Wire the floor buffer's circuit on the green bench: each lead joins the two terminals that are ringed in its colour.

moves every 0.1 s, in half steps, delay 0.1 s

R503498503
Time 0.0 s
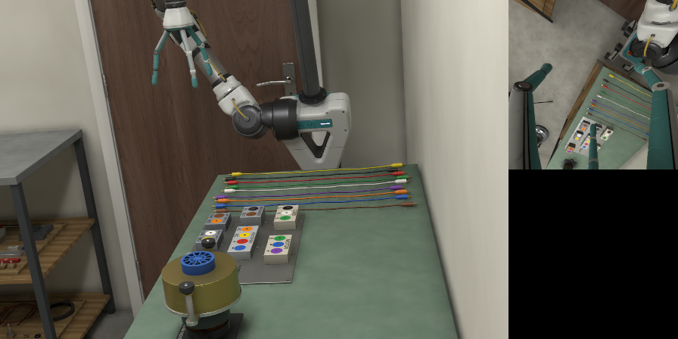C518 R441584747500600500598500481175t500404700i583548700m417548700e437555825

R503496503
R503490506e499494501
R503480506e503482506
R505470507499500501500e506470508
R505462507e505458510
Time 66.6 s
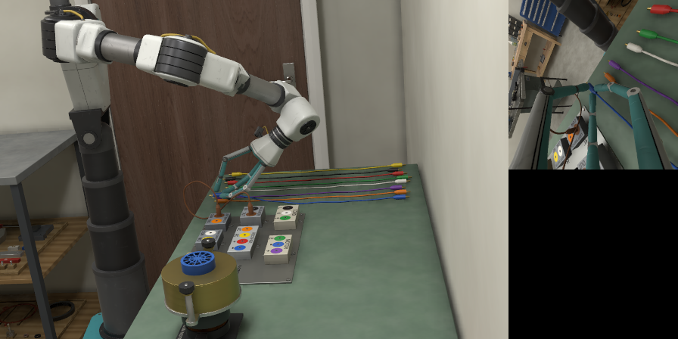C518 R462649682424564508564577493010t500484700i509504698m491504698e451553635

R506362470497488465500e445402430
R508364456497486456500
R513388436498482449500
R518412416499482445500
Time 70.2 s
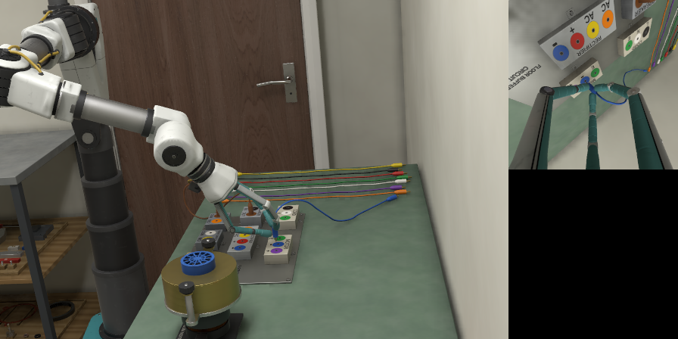C518 R493643600561576524571435528010t500484700i509504698m491504698e367545595

hold
hold
R499504504503500497500
R499510504505500494500
R500510503505500494500
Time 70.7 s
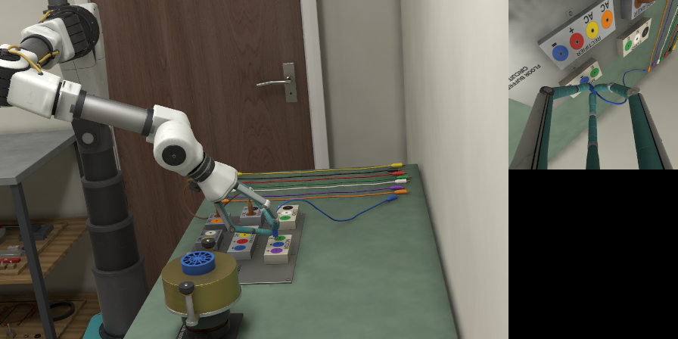C518 R493643600561576524570435528010t500484700i509504698m491504698e367545595

R503508503
R503504503
R502504504
R499504504
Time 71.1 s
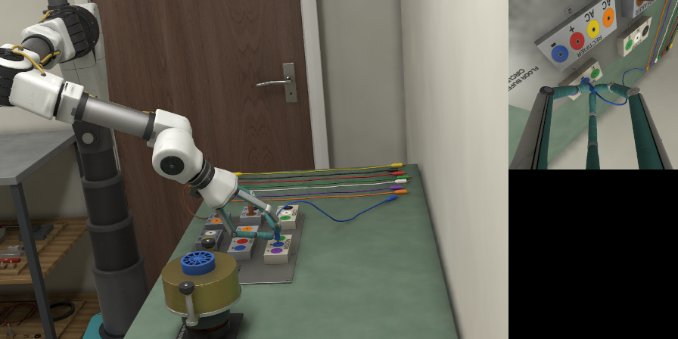C518 R494645600563573526569432526010t500484700i509504698m491504698e369545595

R496504504
R496506504
R496506504
Re513494498
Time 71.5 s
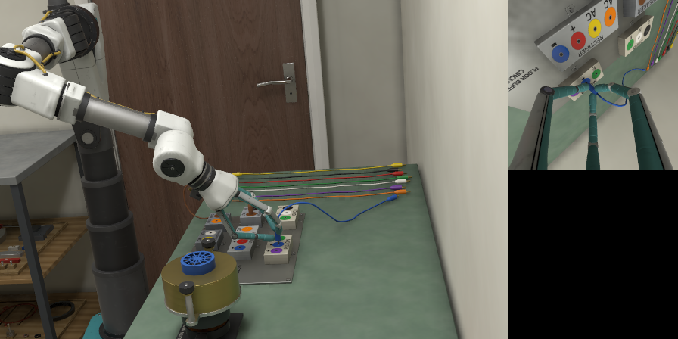C518 R494646600563573526568432526011t500484700i509505698m491505698e370545595

hold
hold
R496502504
hold
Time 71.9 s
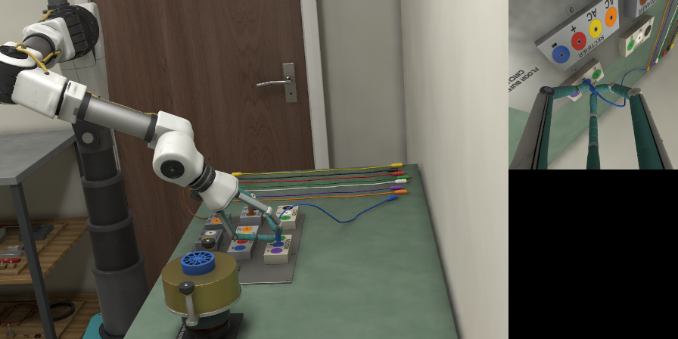C518 R494646600563573526568432526012t500484700i509506698m491506698e370544595

hold
hold
hold
hold
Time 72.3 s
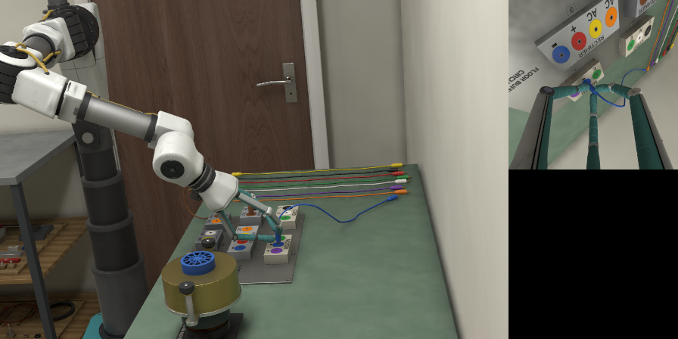C518 R494646600563573526568432526012t500484700i509506698m491506698e370544595

hold
R497504506
R497504503
R494504500
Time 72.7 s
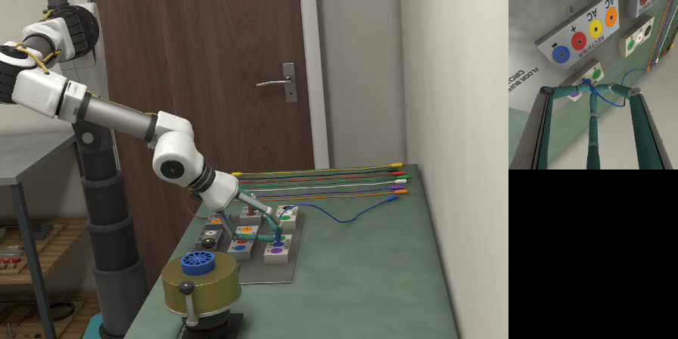C518 R494646600563573526568432526012t500484700i509506698m491506698e370544595

R492504500
R489506503
R490506507
R493506510
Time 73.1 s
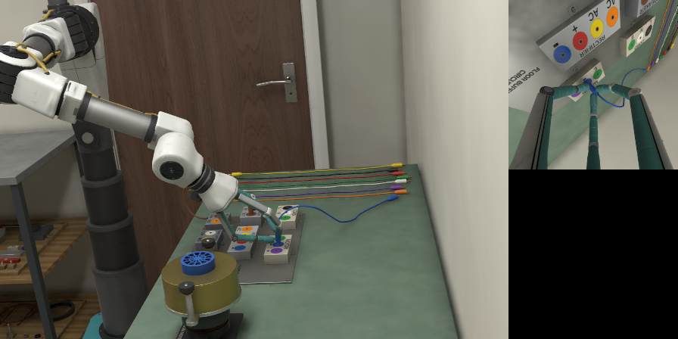C518 R494646599563573526568432526013t500484700i509507698m491506698e370544595

R496506507
R499506504
R497506503
R496506502
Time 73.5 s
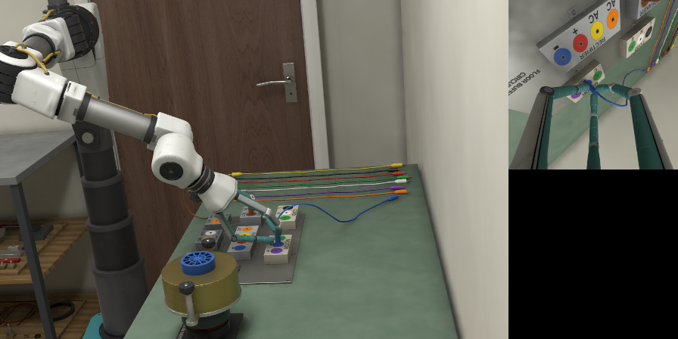C518 R494647600563573526568432526013t500484700i509507699m491507698e370544595

R496502502
R497498503
R499496504
hold
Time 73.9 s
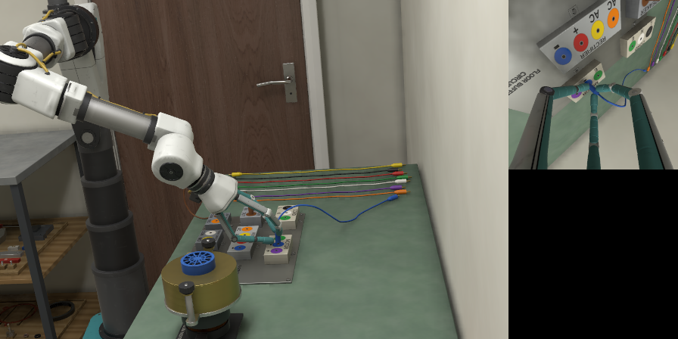C518 R494647600563573526568432526013t500484700i509507699m491507698e371544595

hold
hold
R499494507494500519500t500504499i499499500m499499501
R503490508486500536500t500508497i493496498m505496499
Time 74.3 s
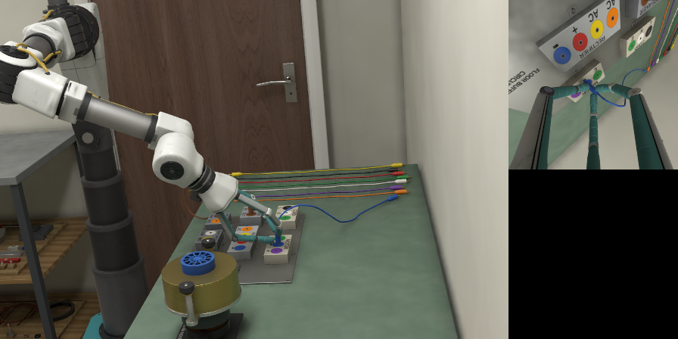C518 R494647600563573526568432526012t500484700i509506699m491506698e371544595

R512484511478500553500t500512496i487492495m511493496
R519484512473500562500t500499501i502501501m499501501
R523484510469500569500i503503501m498502501
R523486510470500571500t500493503i504504502m498503502
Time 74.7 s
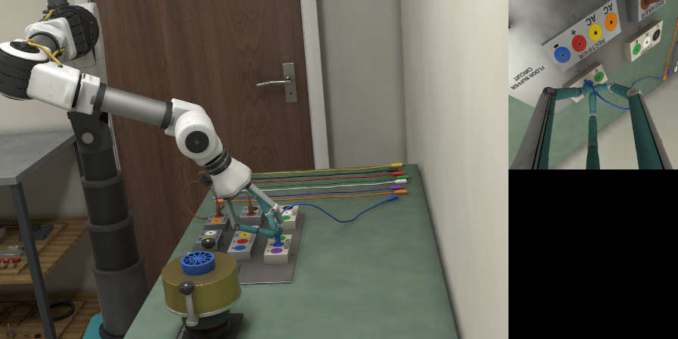C518 R494646600543589518582453532006t500493697i509504699m490504698e379542595

R523486510471500563500t500497501
R520488511477500552500t500499500i501500500
R512490508484500532500i499499499m501499499
R503492506492500517500
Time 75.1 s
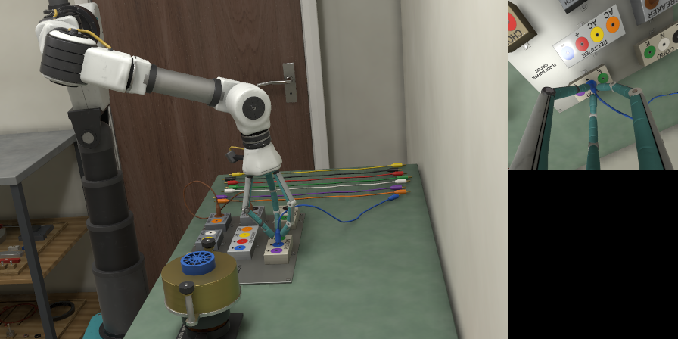C518 R496646601507600503593492537016t500486700i513508700m488507700e403539599

hold
hold
hold
hold
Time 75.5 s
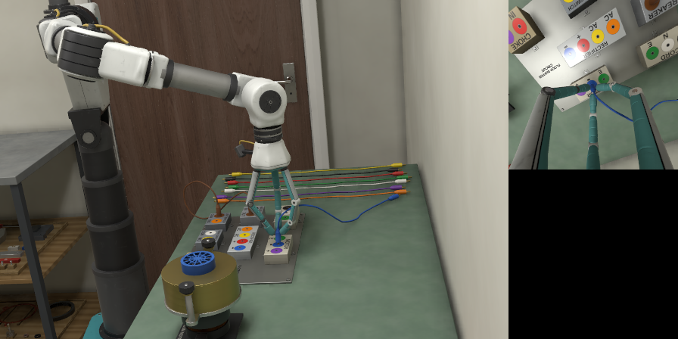C518 R496645601500600500593500537014t500486700i512507699m489506699e409539601

hold
hold
R499498501
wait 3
Rt500503500i498499500m502499500
R496496502t500506500i496498500m503498500
Ri496498500m503498500
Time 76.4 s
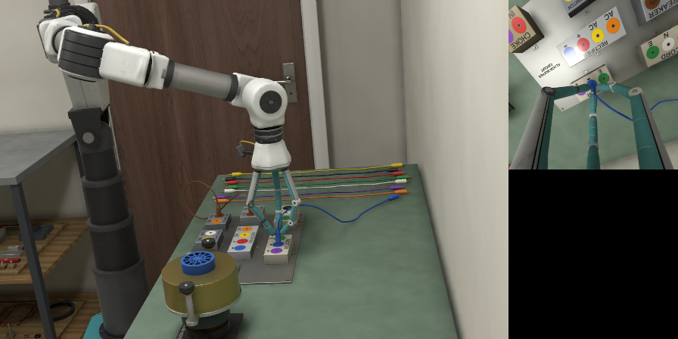C518 R496645601500600500593500537013t500487700i511507699m489506699e409539601

Rt500501499i496498500m503498500
Rt500502499i499499499m500499500
Rt500507498i493495497m506496498
Rt500513496i487492494m513493494
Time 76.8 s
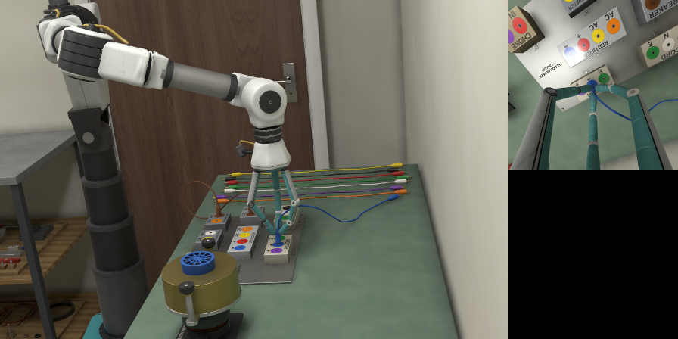C518 R496645601500600500593500537008t500490699i509506700m491505700e409539601

Rt500515494i483489492m518490492
Rt500509497i488492495m512494495
R500498503
R500500503
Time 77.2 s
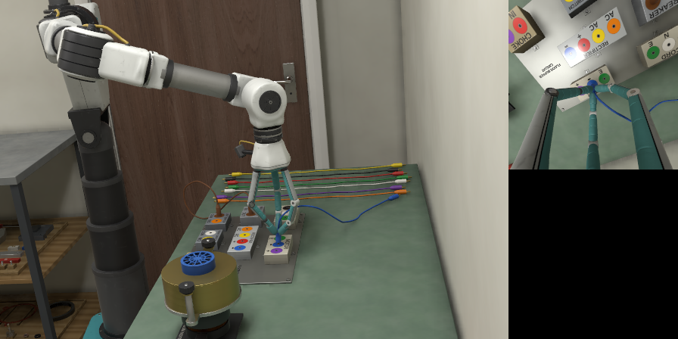C518 R496645601500600500593500537004t500493699i508506699m493504699e409539601

hold
R497500503
Rt500510496i486491494m513494494
Rt500511496i484490493m515493494
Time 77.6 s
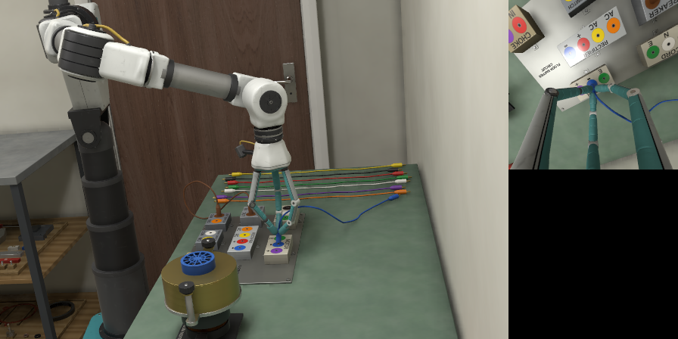C518 R496645601500600500593500537004t500493699i508505699m493504699e409539601

Rt500513495i483489492m517492492
hold
R496502502t500512496
R493504499i482489492m516492493
R490508499
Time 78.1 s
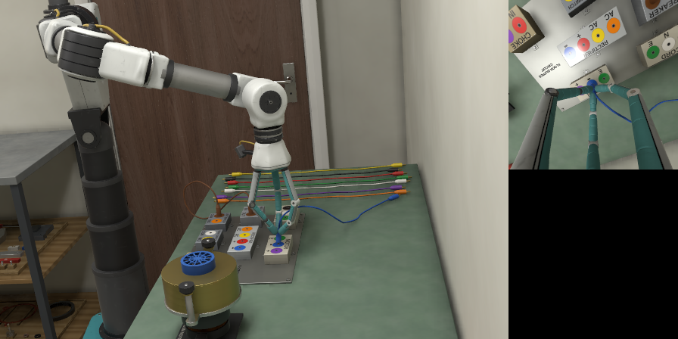C518 R496645601500600500593500537004t500493699i508506699m493504698e409539601

R489512498
R490518499
R492522500
R492522500
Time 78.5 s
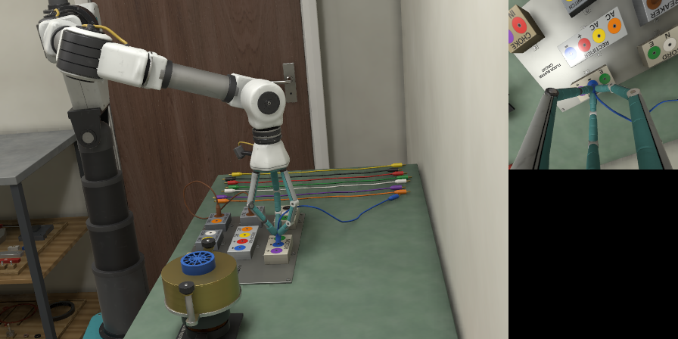C518 R496646600501600500593499537004t500494699i508506699m493504698e409539601

R490522502
R490522499t500513495i483489492m516491493
hold
hold
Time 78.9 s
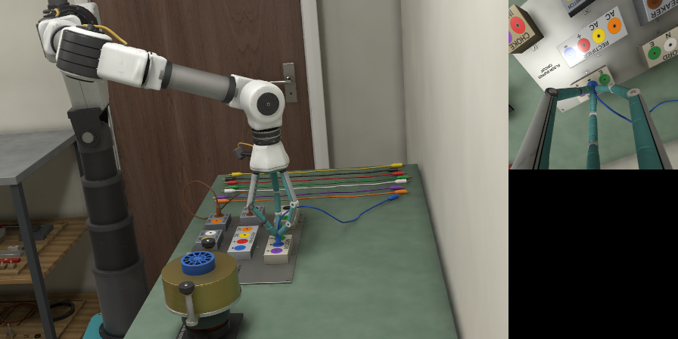C518 R496646601501600500593499537004t500494698i508506699m493504698e409540601

R492520500
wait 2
R489522498
R487522496
R487524496
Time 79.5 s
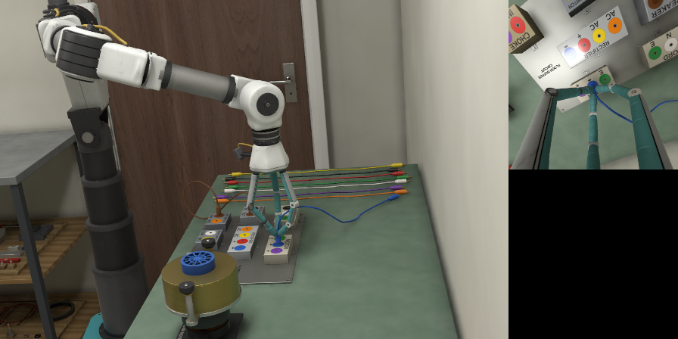C518 R496646600501600500593499537004t500494698i508507698m493505698e409540601

hold
hold
hold
R492508500t500508497i489493496m510494496
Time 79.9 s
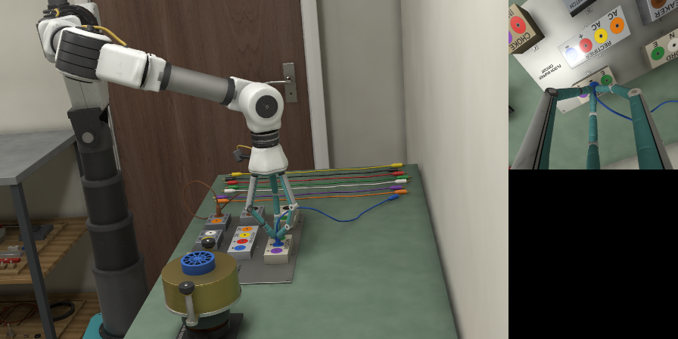C518 R495647600501600500593499537004t500494698i508506698m493504698e408540601

R492502500t500502499i497498499m503499499
R492500500t500499500i501500500m499500500
R493494502t500498500i501500500m499500500
R493476502t500497500i501500500m499500500
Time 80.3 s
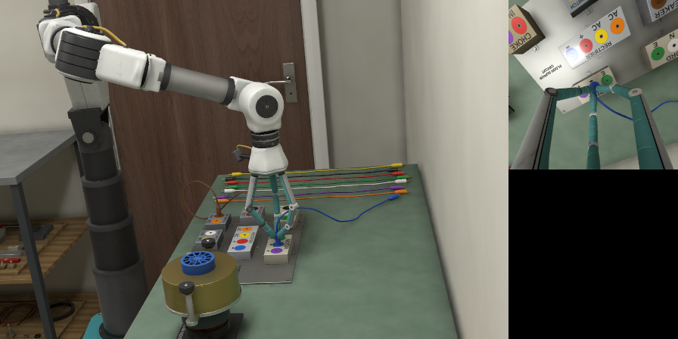C518 R495647600500600500593500537006t500494698i509508698m491505698e408540601

R494446503t500497500i501500500m499501500
R497402503t500493500i504501500m496502500
R499366507500504500500t500493501m496502501
R506352511500516500500i503500501m497502501
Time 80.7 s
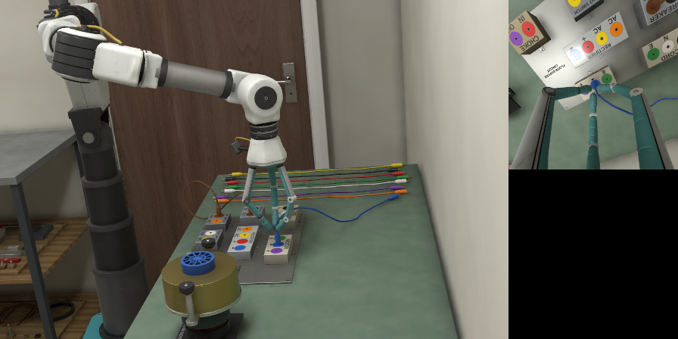C518 R494640600500600500593500537012t500489698i512508699m489506698e405539600

R516358521500532500500t500497501m498501501
R540388534500550500500
R560424550500562500500m499501500e565470524
R572464561499570501500
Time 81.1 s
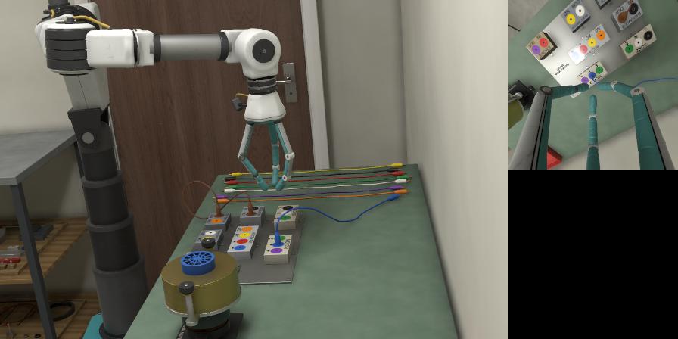C518 R497617602501600500597499523020t500483699i515509699m486508699e404534600

R578492563499574501500
R573510562500578500500
R570518559500580500500
R569522558499580499500
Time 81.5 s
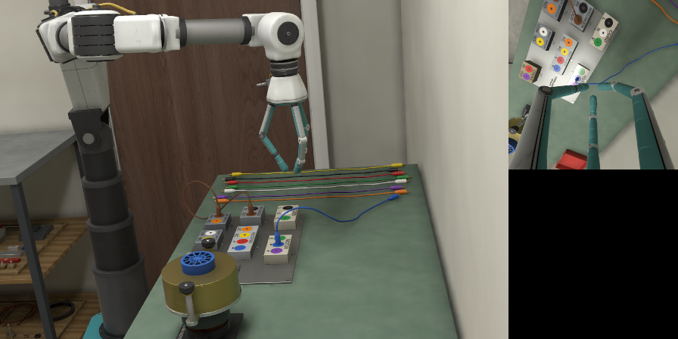C518 R509614612500600500598500481021t500483699i515509699m485509699e418531606

R567522557499580499500e576498548
R566522555499582499500
R564520554501582499500
R563520553506582503500
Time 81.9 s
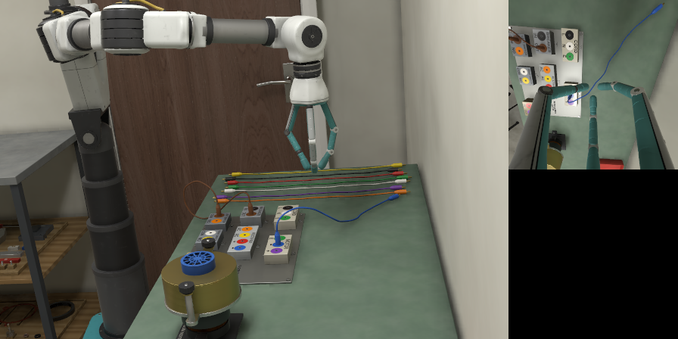C518 R521618621499600500579500439021t500483699i515509699m485509699e430530613

R563520550512580505500
R563520547519580509500
R561520546524578509500
R558520543531576507500e568536574
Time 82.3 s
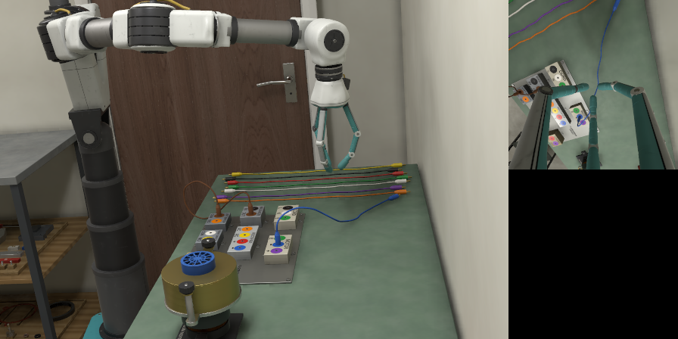C518 R532622630497600506542507410021t500483699i515509699m485509699e443533624

R556522543534574504500
R554522542538574500500
R553524543539572496500
R550528543541572491500
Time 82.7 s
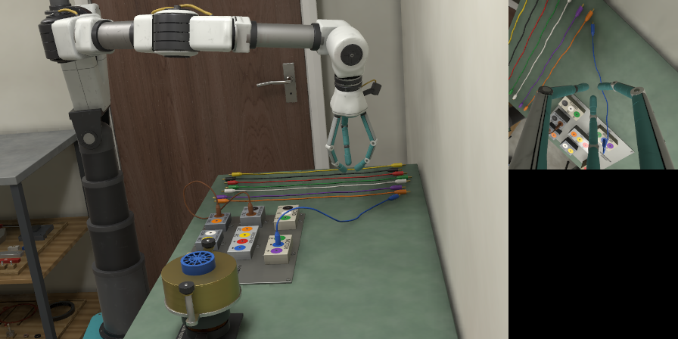C518 R543626638500596526499526404021t500483699i515509699m485509699e452539634

R547536543542570487500
R546544542543568483500e464542462
R543552542542566479500e457544452
R541562541537564474500e454546452
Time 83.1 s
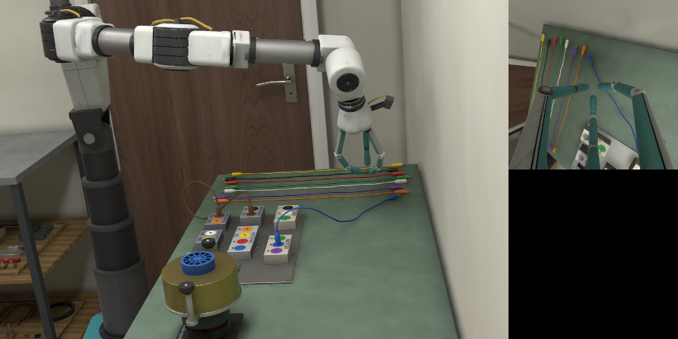C518 R553631646520587545465549420021t500483699i515509699m485509699e450545632

R537570542533558473500
R530570538527550473500
R524564533522540476500
R517552523515526484500
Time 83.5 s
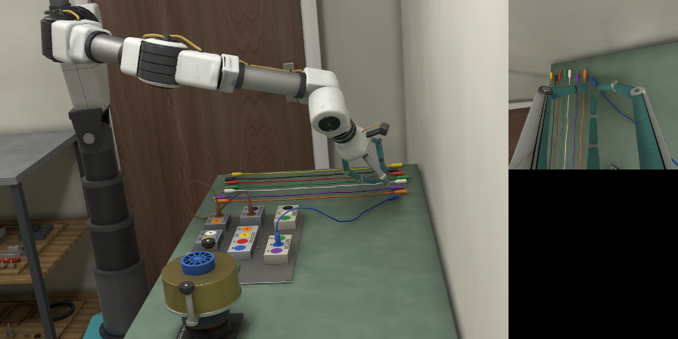C518 R563642653548572550450569448021t500483699i515508699m485509699e442552624

R511540518509514490500
R505522513504506493500
hold
hold
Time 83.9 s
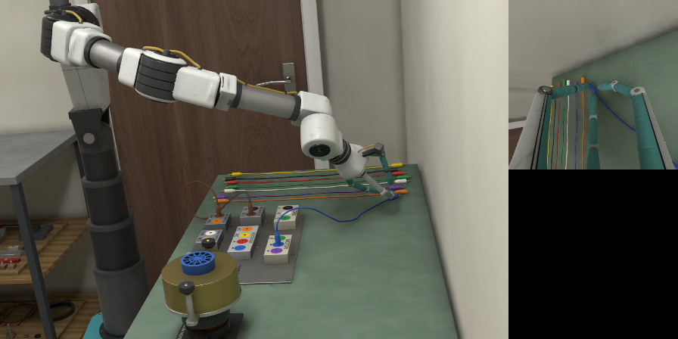C518 R566650656559565548450576459021t500483699i515509699m485509699e441559624

R497496503
R497496503500500500500
hold
hold
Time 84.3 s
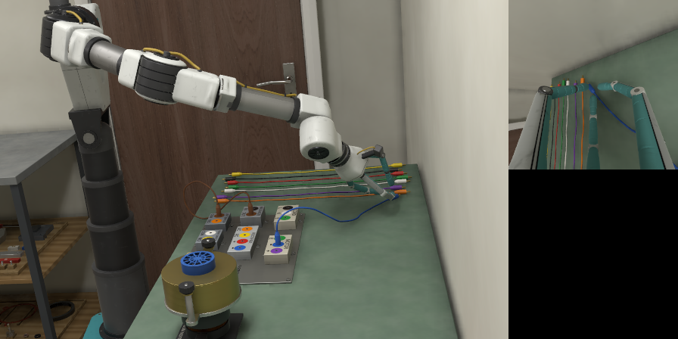C518 R566650656560564548450577459021t500483699i515509699m485509699e441560624

hold
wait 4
R501504520
R507514537
R512528552
